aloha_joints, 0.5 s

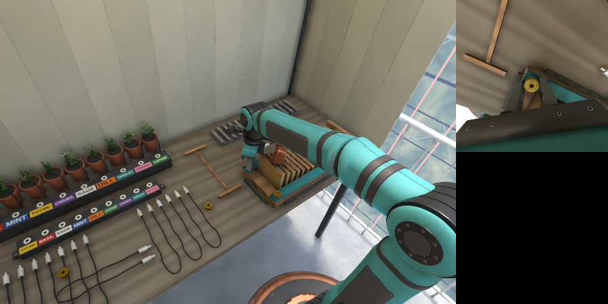R joints -6 -6 116 0 70 133, 576 56 66, 0 0 -100, 80 -60 0, 31. Base. Camera -26 397 805, 66 -27 -70, -36 -93 3
[-0.109, -0.098, 2.022, 0.001, 1.215, 2.320, 0.28, 0.000, 0.000, 0.000]

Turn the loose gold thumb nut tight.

[-0.108, -0.098, 2.020, 0.003, 1.218, 1.120, 0.28, 0.000, 0.000, 0.000]
